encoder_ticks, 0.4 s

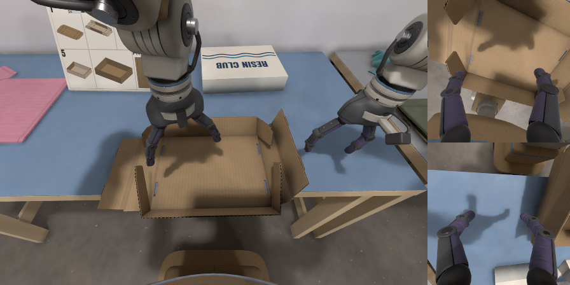R joints 133 42 -121 116 -68 26 70, 369 -273 884, -1 11 -99, -2 99 11, 85, tips 0 -53 148, 0 49 149. L joints 132 2 -105 102 -69 34 -54, 341 60 919, 1 0 -100, 41 -91 0, 126, tips 0 74 146, 0 -74 147. Torso joints 373. Base. Head 0 52. Camera 111 -1 1235, 61 0 -79, 0 -100 0
3558,2523,671,3363,1270,2344,2849,85,0,-53,148,0,49,149,3545,2069,855,3205,1268,2429,1429,126,0,74,146,0,-74,147,373,0,0,2048,2049,2639

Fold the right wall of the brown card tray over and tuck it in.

3550,2544,676,3364,1288,2347,2843,83,0,-50,146,0,44,147,3545,2092,882,3256,1256,2424,1608,126,0,74,146,0,-74,147,373,0,0,2048,2049,2639
